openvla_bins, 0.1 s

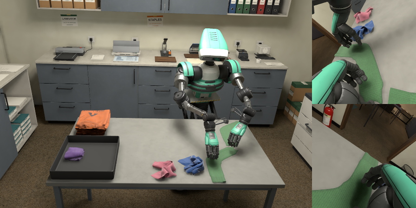R 350 300 1600, 7 89 44, 2 44 -90, 53, tips 15 13 124, 21 81 125, 4 81 125, -13 81 122, -28 84 110. L 498 247 1716, -5 90 44, 72 -27 64, 43, tips 14 -18 124, 21 -76 125, 4 -76 125, -13 -76 122, -28 -78 109. Base. Camera 1012, 3 -90 -44

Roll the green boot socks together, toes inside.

128 134 128 128 128 128 141 128 128 128 128 128 128 128 128 128 128 128 128 128 128 128 125 134 128 127 126 128 115 128 128 128 128 128 128 128 128 128 128 128 128 128 128 128 128 128 128
